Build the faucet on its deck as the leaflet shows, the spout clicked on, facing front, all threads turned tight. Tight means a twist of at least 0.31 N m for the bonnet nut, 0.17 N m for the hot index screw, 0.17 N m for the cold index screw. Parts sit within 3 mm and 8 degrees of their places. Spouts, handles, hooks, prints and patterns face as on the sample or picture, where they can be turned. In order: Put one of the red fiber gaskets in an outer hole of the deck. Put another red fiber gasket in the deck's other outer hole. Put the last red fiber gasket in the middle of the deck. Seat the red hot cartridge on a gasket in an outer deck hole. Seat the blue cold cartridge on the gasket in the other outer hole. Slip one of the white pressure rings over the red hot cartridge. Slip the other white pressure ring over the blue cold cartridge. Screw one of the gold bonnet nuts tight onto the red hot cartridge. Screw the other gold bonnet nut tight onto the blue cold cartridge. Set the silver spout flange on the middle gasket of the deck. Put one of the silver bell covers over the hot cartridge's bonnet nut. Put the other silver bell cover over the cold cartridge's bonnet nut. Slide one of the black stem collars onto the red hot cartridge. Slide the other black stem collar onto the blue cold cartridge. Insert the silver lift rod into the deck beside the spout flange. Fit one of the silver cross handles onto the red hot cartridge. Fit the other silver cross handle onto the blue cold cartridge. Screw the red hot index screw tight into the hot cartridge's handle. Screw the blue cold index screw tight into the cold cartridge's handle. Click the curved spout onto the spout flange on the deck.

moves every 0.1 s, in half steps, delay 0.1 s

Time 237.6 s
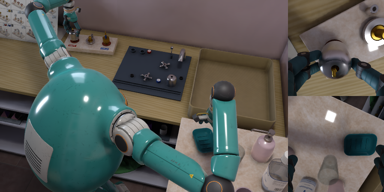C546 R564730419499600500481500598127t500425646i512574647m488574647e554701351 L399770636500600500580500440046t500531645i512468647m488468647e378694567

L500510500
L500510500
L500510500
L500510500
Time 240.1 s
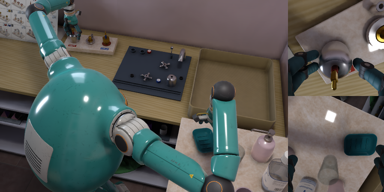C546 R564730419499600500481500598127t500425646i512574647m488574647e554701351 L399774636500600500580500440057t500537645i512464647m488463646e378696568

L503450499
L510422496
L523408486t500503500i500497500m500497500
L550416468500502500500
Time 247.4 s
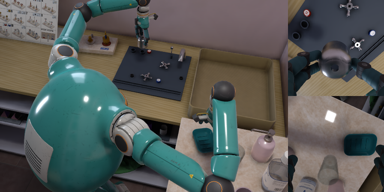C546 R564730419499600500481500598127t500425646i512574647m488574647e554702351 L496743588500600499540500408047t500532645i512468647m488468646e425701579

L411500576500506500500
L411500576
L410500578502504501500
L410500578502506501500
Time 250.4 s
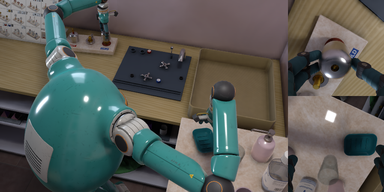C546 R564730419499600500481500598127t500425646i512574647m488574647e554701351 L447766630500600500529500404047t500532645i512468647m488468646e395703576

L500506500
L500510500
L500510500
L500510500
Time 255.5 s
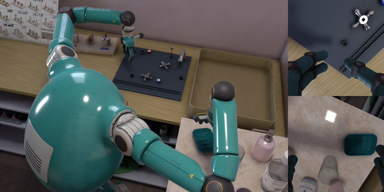C546 R564730419499600500481500598127t500425646i512574647m488574647e554701351 L485767568500600500538500407028t500523645i512478646m488478647e413711579

L508574486500496500500
L502552494
L500528500501498498500
hold
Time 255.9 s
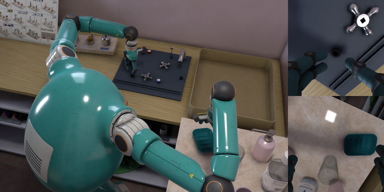C546 R564730419499600500481500598127t500425646i512574647m488574647e554701351 L487780565500600500540500408028t500523645i512478647m488478647e414717579

hold
hold
L501508498
L503518499
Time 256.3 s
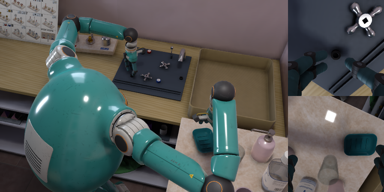C546 R564730419499600500481500598127t500425646i512574647m488574647e554701351 L487782565500600500540500409028t500523645i512478647m488478647e414718579

L503522499
L500518500
L500510500
L500504500
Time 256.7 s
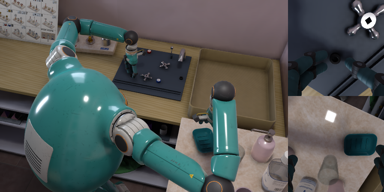C546 R564730419499600500481500598127t500425646i512574647m488574647e554701351 L487786565500600500540500409028t500523645i512478647m488478647e415720578

hold
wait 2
L500502500
L500504500
L498506499
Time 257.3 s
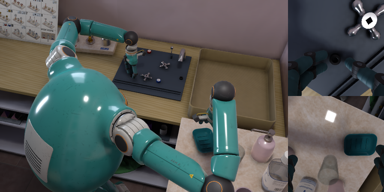C546 R564730419499600500481500598127t500425646i512574647m488574647e554701351 L487787565500600500540500409028t500523645i512478647m488478647e415720578

L500508500
L500508500
L500508500
L500500500
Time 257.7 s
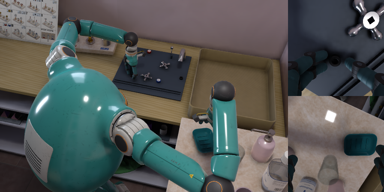C546 R564730419499600500481500598127t500425646i512574647m488574647e554701351 L487788565500600500540500409028t500523645i512478646m488478646e415721578

hold
hold
Lm500499500
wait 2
Lt500496500i500505500m500504500
hold
Lt500496500i500505500m500505500
Lt500496500i500505500m500505500
Lt500496500i500505500m500505500
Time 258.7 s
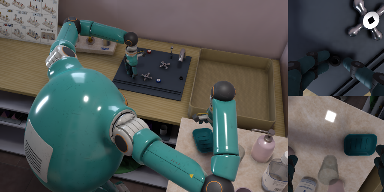C546 R564730419499600500481500598127t500425646i512574647m488574647e554701351 L487788565500600500540500409020t500519645i512482647m488482646e415721578

Lt500496500i500505500m500505500
Lt500496500i500505500m500505500
Lt500501500i500505500m500505500
Lt500499499i500502499m500501499
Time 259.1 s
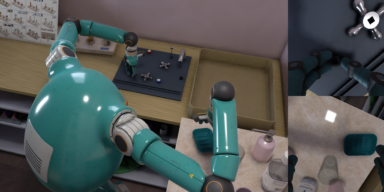C546 R563730419499600500481500598127t500425646i512574647m488574647e554701351 L487787565500600500540500409013t500516646i512486647m488487647e415721578

Lt500495498i500504498m500503498
Lt500490497i500505498m500504498
Lt500490497i500505498m500505498
Li500506498
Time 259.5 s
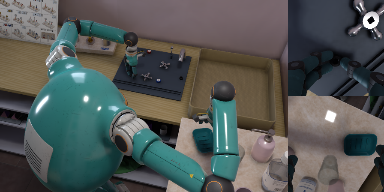C546 R564730419499600500481500598127t500425646i512574647m488574647e554701351 L487788565500600500540500409011t500515645i512487647m488487646e415721578

Lm500506498
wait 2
L499476502
L497450503
L490422509500498500500
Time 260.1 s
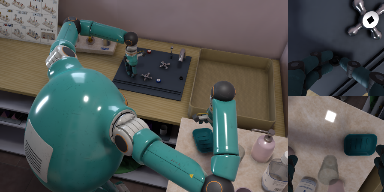C546 R564730419499600500481500598127t500425646i512574647m488574647e554701351 L487784565500600500540500409011t500515645i512487647m488487646e414718579

L479408515499494502500
L464402529499490502500
L448408542500490500500
L432422554498488499500
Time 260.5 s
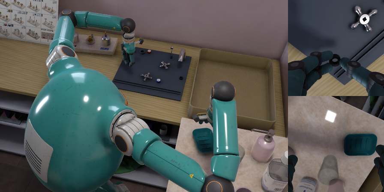C546 R564730419499600500481500598127t500425646i512574647m488574647e554701351 L481764570500600500545500411010t500515645i512487647m488487646e405706578

L421436565499488502500
L413454570499488502500
L410468573500486500500
L409478575500486500500
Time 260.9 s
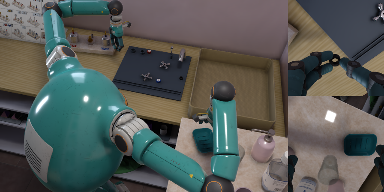C546 R564730419499600500481500598127t500425646i512574647m488574647e554701351 L463752584500600500553500415010t500515645i512487647m488487646e388694572

L406484576500486500500
L406492576499486502500
L406498576499484502500
L406500576502484501500
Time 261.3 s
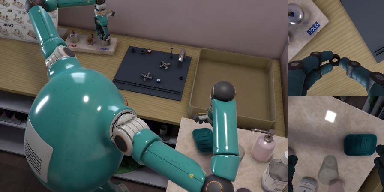C546 R563730419499600500481499598127t500425646i512574647m488574647e554701351 L443748600500600499562499422010t500515645i512487647m488487646e378684564

L406500576502486501500
L406502576500486500500
L406502576500486500500
L406502576502488501500
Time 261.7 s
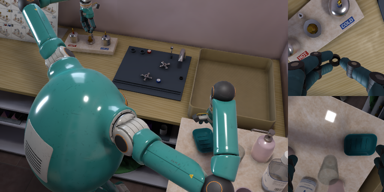C546 R564730419499600500481500598127t500425646i512574647m488574647e554701351 L422748617500600499570499429010t500515645i512487647m488487646e375681561

L406504576502488501500
L415512569501488503500
L428522559499488502500
L454534538500490500500
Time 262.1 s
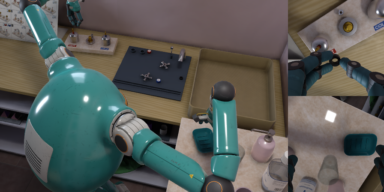C546 R563730419499600500481500598127t500425646i512574647m488574647e554701351 L403750633500600500577500436010t500515645i512487647m488487646e377686565

L478538517502492501500
L491524505
L499508502
hold
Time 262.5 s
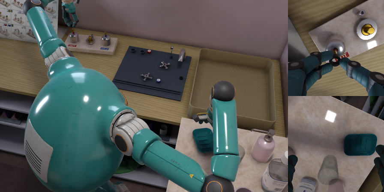C546 R564730419499600500481500598127t500425646i512574647m488574647e554701351 L398756636500600500579500439010t500515645i512487647m488487646e378688566

hold
L500510500
L500518500500498500500
L503522499
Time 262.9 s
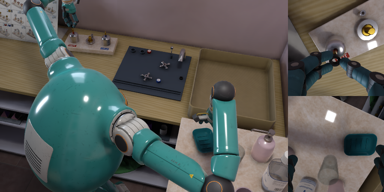C546 R564730419499600500481500598127t500425646i512574647m488574647e554701351 L398757636500600500580500439010t500515645i512487647m488487646e378689566

L502518501
L500510500
hold
hold
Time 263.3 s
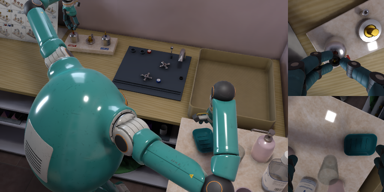C546 R564730419499600500481500598127t500425646i512574647m488574647e554701351 L399760636500600500580500440010t500515645i512487647m488487646e378690566

Li500507497m500505499
hold
L497500501
L497504501
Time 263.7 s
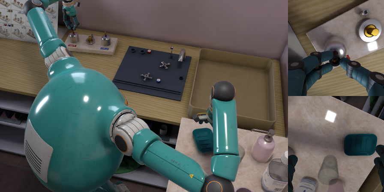C546 R564730419499600500481500598127t500425646i512574647m488574647e554701351 L399760636500600500580500440010t500515645i512487646m488487647e378690566

L498508499
L500510500
L500510500
L500510500
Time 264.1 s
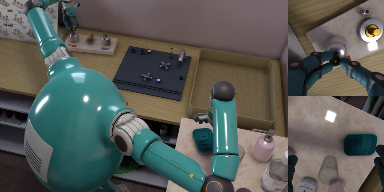C546 R564730419499600500481500598127t500425646i512574647m488574647e554701351 L398762637500600500580500440010t500515645i512487646m488487647e378690566

L500510500
L500510500
L500510500
L500510500
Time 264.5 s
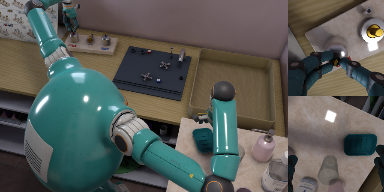C546 R564730419499600500481500598127t500425646i512574647m488574647e554701351 L398764637500600500580500440010t500515645i512487646m488487647e378691567

L500510500
L500510500
L500510500
L500510500
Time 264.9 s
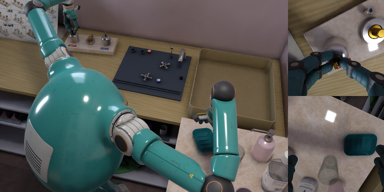C546 R564730419499600500481500598127t500425646i512574647m488574647e554701351 L398766637500600500580500440010t500515645i512487646m488487647e378692567

L500510500
hold
L500500500
hold
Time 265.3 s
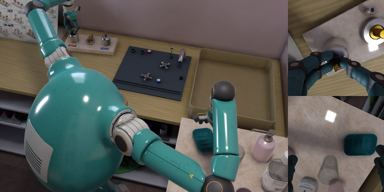C546 R564730419499600500481500598127t500425646i512574647m488574647e554701351 L398767637500600500580500440010t500515645i512487646m488488646e378692567

hold
hold
hold
hold
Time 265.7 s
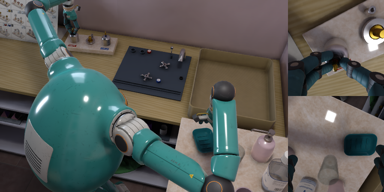C546 R564730419499600500481500598127t500425646i512574647m488574647e554701351 L398767637500600500580500440010t500515645i512487646m488487647e378692567

Lt500496498i500503499m500503499
Lt500499500i500501500m500501500
Lt500501500i500499500m500499500
Lt500503500i500497500m500497500
Lt500504500i500496500m500496500
